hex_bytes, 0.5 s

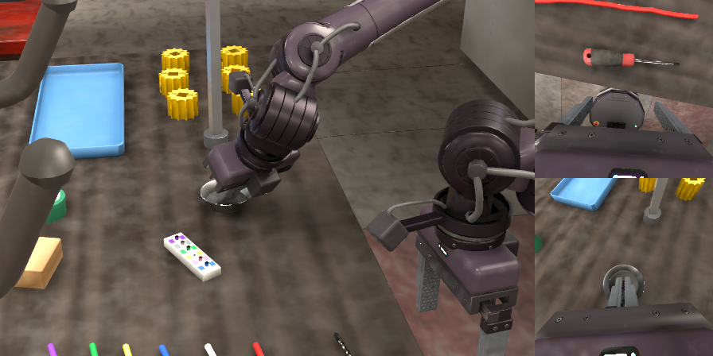R -50 623 1043, -35 79 51, 83 0 56, 3. L 186 566 674, 0 100 0, -29 0 96, 110. Camera 644, 0 50 87, 100 -1 0

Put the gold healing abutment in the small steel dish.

7FB8027FF800800800E0B800800800800800800000
